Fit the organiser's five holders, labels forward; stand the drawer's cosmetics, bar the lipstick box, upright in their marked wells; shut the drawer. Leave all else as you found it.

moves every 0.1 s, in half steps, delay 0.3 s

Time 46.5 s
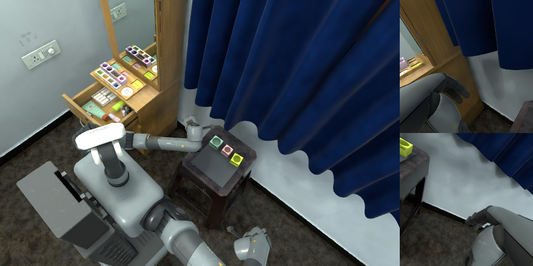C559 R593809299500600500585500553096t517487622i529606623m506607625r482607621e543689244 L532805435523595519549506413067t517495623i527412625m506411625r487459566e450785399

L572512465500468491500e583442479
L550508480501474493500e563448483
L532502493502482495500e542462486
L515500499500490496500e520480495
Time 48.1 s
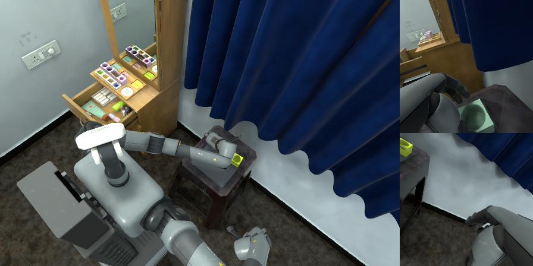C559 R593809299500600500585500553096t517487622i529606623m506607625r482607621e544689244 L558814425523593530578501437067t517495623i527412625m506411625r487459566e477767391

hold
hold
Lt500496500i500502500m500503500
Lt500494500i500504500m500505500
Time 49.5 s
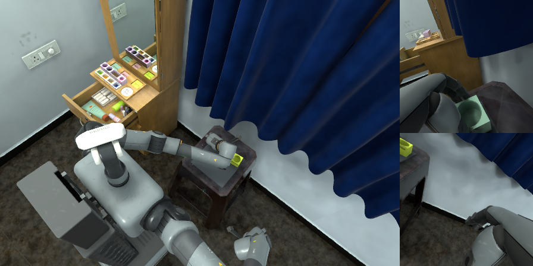C559 R593809299500600500585500553096t517487622i529606623m506607625r482607621e543689244 L558818426522593530577502437054t517489624i527419625m506419625r487459566e479765392

L498498501m500507498r500500497
L488488499e486506520
L476476496m500507499r500500497e473512536
L470478499e471514532
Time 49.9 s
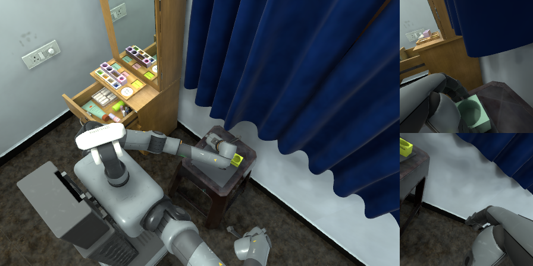C559 R593809299500600500585500553096t517487622i529606623m506607625r482607621e543689244 L558818426522593530577502437052t517487623i527419625m506419625r487459562e479765392

L472486502t501489499m500506499r500499497e472516520
L473490504500500500500e473522509
L481486503499502498500e477540467
L477490507500500500500r500499498e480552427
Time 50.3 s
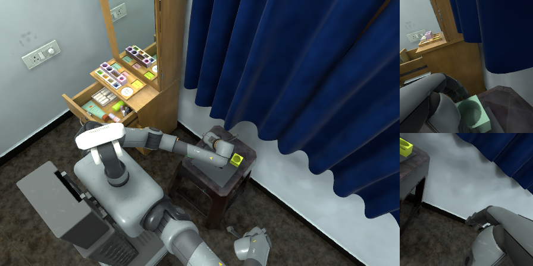C559 R593809299500600500585500553096t517487622i529606623m506607625r482607621e544689244 L553814425523593530577502437052t517487623i527419625m506419625r487459560e474768397

L469496509e481540447
L453492514501498502500e467538469
L428482522e450548462
L408478530501498502500e439552458
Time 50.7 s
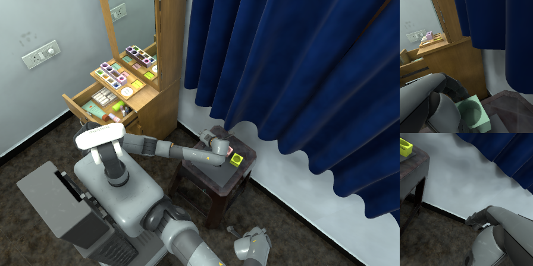C559 R593809299500600500585500553096t517487622i529606623m506607625r482607621e544689244 L547811426523593529577501436052t517487623i527419625m506419625r487458557e468777389

L402476537e436544469
L402476541e438536482
L403476543502500504500e438528492
L405478547e439522503
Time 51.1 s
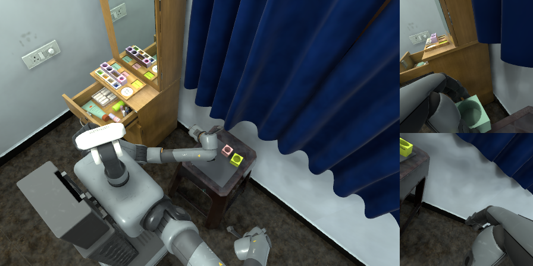C559 R593809299500600500585500553096t517487622i529606623m506607625r482607621e544689244 L532807431522593529577501437052t517487623i527419625m506419625r486458556e459785383

L406478549
L408478549
L409478551499500503500
L410478553
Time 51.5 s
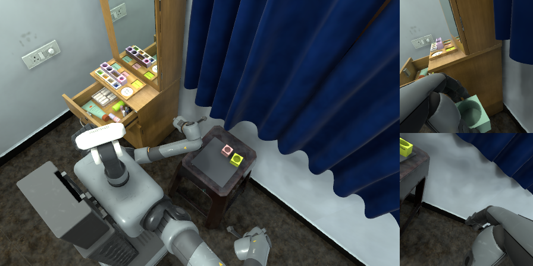C559 R593809299500600500585500553096t517487622i529606623m506607625r482607621e544689244 L508802442521593529577502436052t517487623i527419625m506419625r486458556e441793382

L412476557502498504500e448504521
L413476558e450500525
L415478558e451498522
L416478559501500502500
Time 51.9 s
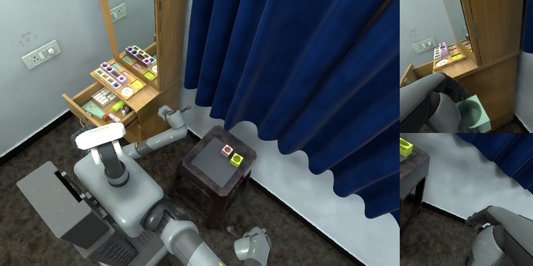C559 R593809299500600500585500553096t517487622i529606623m506607625r482607621e544689244 L489797454520594529577503437052t517487623i527419625m506419625r486458556e430795385

L416478561
L418476565499500503500e474496515
L418478565e476494519
L421478566501500502500e471490523
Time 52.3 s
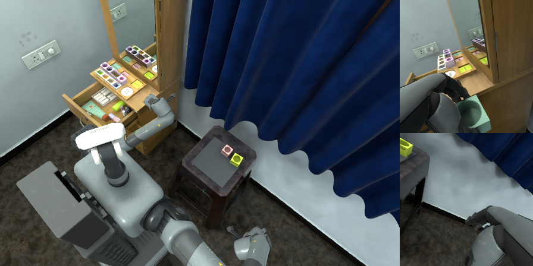C559 R593809299500600500585500553096t517487622i529606623m506607625r482607621e544689244 L470792467519594529577504437052t517487623i527419625m506419625r486458556e420794389

L420478568e469486528
L423478569501500502500e471484532
L425480570502500504500e474482533
L424482573e477480534
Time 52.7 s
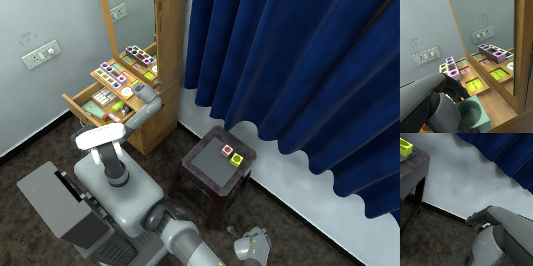C559 R593809299500600500585500553096t517487622i529606623m506607625r482607621e543689244 L454788480518594528577504436052t517487623i527419625m506419625r486458556e415793392

L425482575501498502500e478478537
L429482577e479474539
L431484578501500502500
L432488580502500504500t500489499r500499500
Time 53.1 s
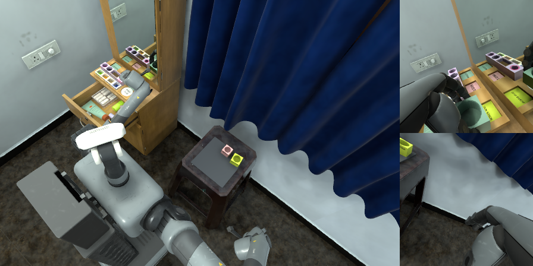C559 R593809299500600500585500553096t517487622i529606623m506607625r482607621e544689244 L435783497516595528577506437052t517487623i527419625m506419625r486458556e408788402

L433492582
L434498584501500502500
L437504585501500502500
L445512578502500504500e491462540
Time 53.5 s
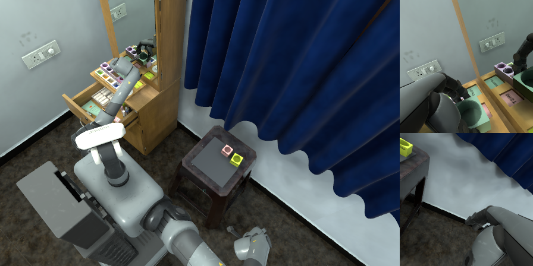C559 R593809299500600500585500553096t517487622i529606623m506607625r482607621e544689244 L422781513515595528577507437052t517487623i527419625m506419625r486457556e406783409

L457522568e494468532
L467530552e500478522
L481536534501498502500e502488513
L492540520
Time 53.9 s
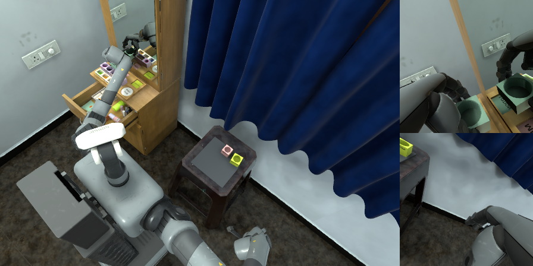C559 R593809299500600500585500553096t517487622i529606623m506607625r482607621e544689244 L407783532513595528577508436052t516487623i527419625m506419625r486457556e404773420

L495538509501500502500
L499528503
hold
hold
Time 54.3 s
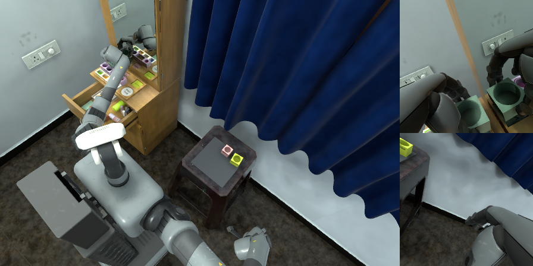C559 R593809299500600500585500553096t517487622i529606623m506607625r482607621e543689244 L404791537512595528577508437052t516487623i527419625m506419625r486457556e404772421

hold
hold
L499502494502500499500
L497504490504502500500
L496508493
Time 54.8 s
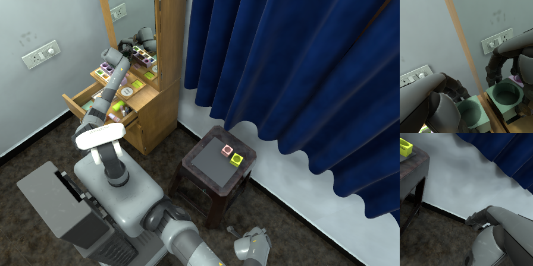C559 R593809299500600500585500553096t517487622i529606623m506607625r482607621e543689244 L404792537512595528577509437052t516487623i527419625m506419625r486457556e404772421

L499510498
L503506501
L507504501499500498500
L502504499501500493500
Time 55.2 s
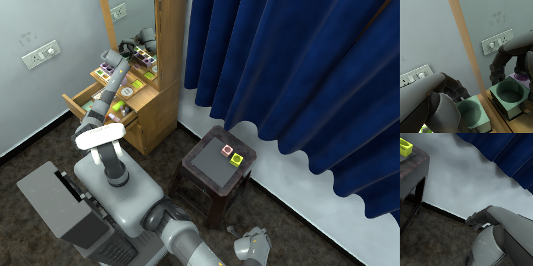C559 R593809299500600500585500553096t517487622i529606623m506607625r482607621e543689244 L404794536512595530576510436052t516487623i527419625m506419625r486457556e403774419

L495504498501500488500
L493506499502500486500
L493506499502500486500
L496504500500500491500
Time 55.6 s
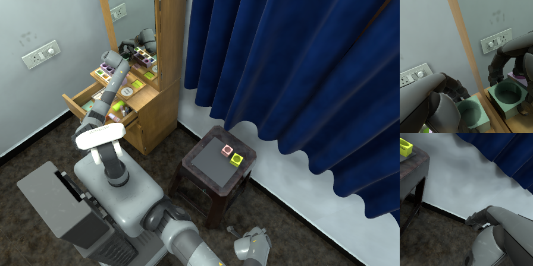C559 R593809299500600500585500553096t517487622i529606623m506607625r482607621e543689244 L404795536516594530577508436052t516487623i527419625m506419625r486457556e403774418

hold
L500500500
hold
Lt501492499i500504499m500504499
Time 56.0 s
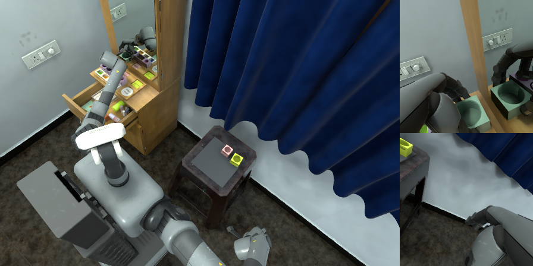C559 R593809299500600500585500553096t517487622i529606623m506607625r482607621e543689244 L404796536523592531577502436052t516487623i527419625m506419625r486457556e403775418

Lt500497500i500501500m500501500
Lt500501500i500499500m500499500
Lt500501500i500498500m500499500
Lt500502500i500498500m500498500
Lt500502500i500497500m500498500
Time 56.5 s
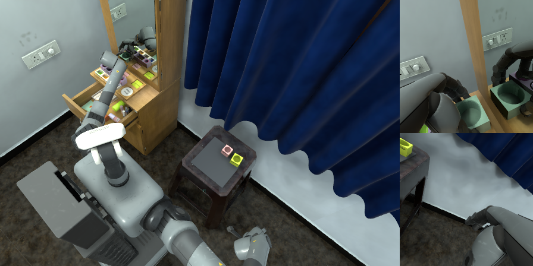C559 R593809299500600500585500553096t517487622i529606623m506607625r482607621e543689244 L404796536523592531577502436054t516488623i527418625m506418625r486457556e403775418

Lt500505500i500495500m500495500r500501502
Li500497500m500496500r500501505
Lt501503500i500498500r500501505
Lr500501505
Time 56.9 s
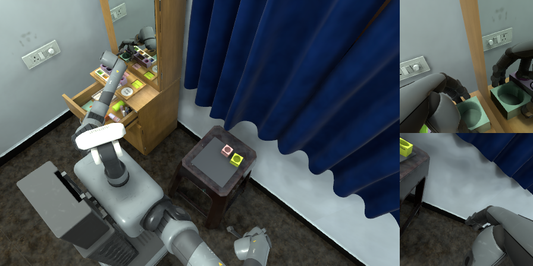C559 R593809299500600500585500553096t517487622i529606623m506607625r482607621e543689244 L404796536523592531577502436059t516491623i527415625m506416625r486457557e403775418

L499496498r500501505
L497482499r500501504
L496464495r500501503
L513452480r500501502
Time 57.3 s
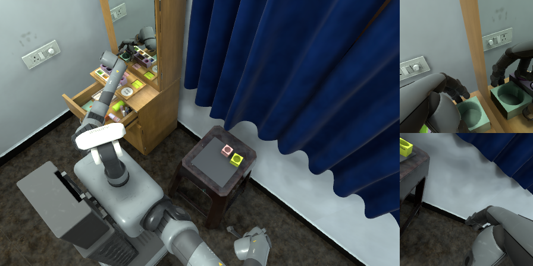C559 R593809299500600500585500553096t517487622i529606623m506607625r482607621e543689244 L404796536523592531577502436064t517494623i527413625m506413625r487459563e403775417

L535452463
L559468447500502500500
L574486437499506503500e506530468
L582500431498514505500e504530462
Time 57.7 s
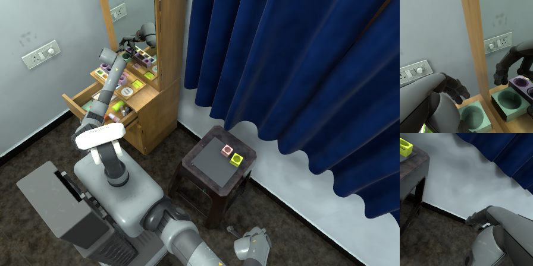C559 R593809299500600500585500553096t517487622i529606623m506607625r482607621e543689244 L407787532523592531577502436064t517494623i527413625m506413625r487460567e403776417

L584506430498522505500e501530462
L583510433498526505500e501528462
L583512433497526508500e502524463
L585514434497526508500e504520467
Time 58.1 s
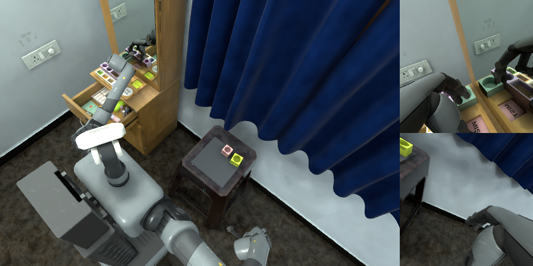C559 R593809299500600500585500553096t517487622i529606623m506607625r482607621e544689244 L424785517523593529571504429064t517494623i527413625m506413625r487460567e404782409

L585516434496526506500e505518469
L584516434498524505500e504516471
L584514434499524507500
L584516434499526507500
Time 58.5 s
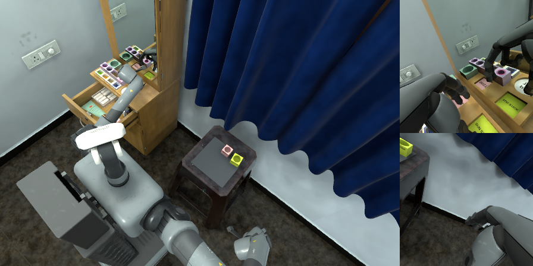C559 R593809299500600500585500553096t517487622i529606623m506607625r482607621e544689244 L442788502523595523556507417064t517494623i527413625m506413625r487460567e404787401

L585516436498526505500
L585516436496526506500
L585514436497526508500e511506495
L585514438499526507500e512504497
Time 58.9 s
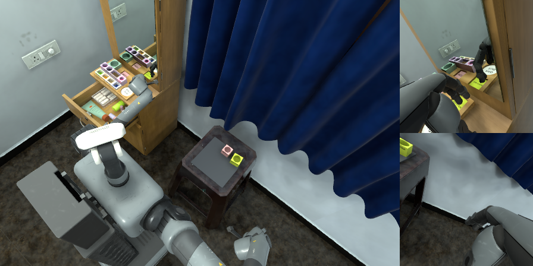C559 R593809299500600500585500553096t517487622i529606623m506607625r482607621e544689244 L460792488521596518539509408064t517494623i527413625m506413625r487460567e406790396

L585514438498526505500e519504497
L585516438498526505500e524504499
L585516438499526507500e528502502
L586514440497526508500e533502504
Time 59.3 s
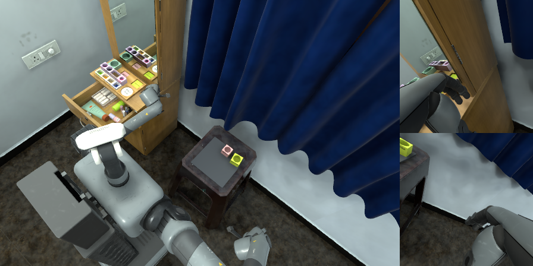C559 R593809299500600500585500553096t517487622i529606623m506607625r482607621e543689244 L477795476519597514522510403064t517494623i527413625m506413625r487460567e408791395

L587512442497526508500e538500506
L589514441498526505500e539500507
L589514441498526505500
L589512441499526507500
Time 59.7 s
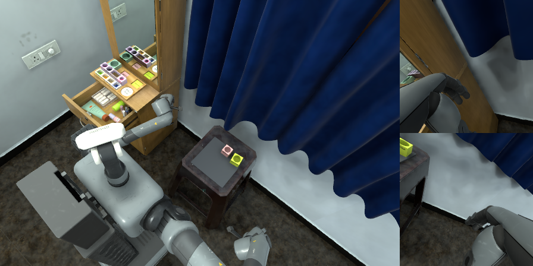C559 R593809299500600500585500553096t517487622i529606623m506607625r482607621e544689244 L498798460515598509500509400064t517494623i527413625m506413625r487460567e417792396

L590512442499526507500
L590512442497528508500
L590510442496528506500
L593510443498528505500e556482515
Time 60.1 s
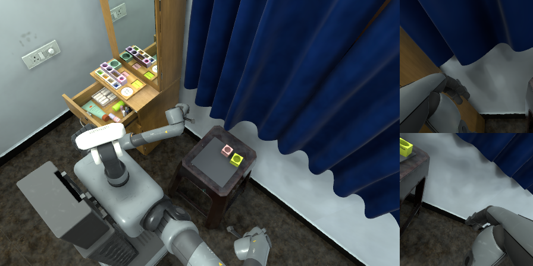C559 R593809299500600500585500553096t517487622i529606623m506607625r482607621e543689244 L515801449511599506482508402064t517494623i527413625m506413625r487460567e424791397

L593510445499528507500e554472533
L594508447499528507500e558466532
L594508447498528505500e561458534
L595508444496528506500e564448540
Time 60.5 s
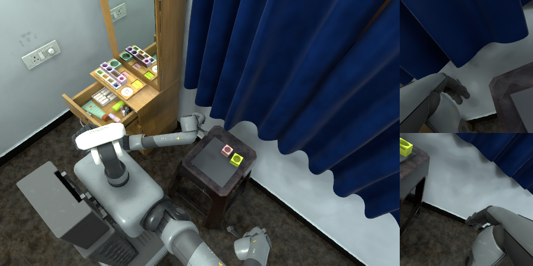C559 R593809299500600500585500553096t517487622i529606623m506607625r482607621e543689244 L538804435505600503459505409064t517494623i527413625m506413625r487460567e440787401

L592510448497528508500e569444535
L591512449498520505500e572438525
L585512451498510501500e570444506
L566512458499504498500e557464485
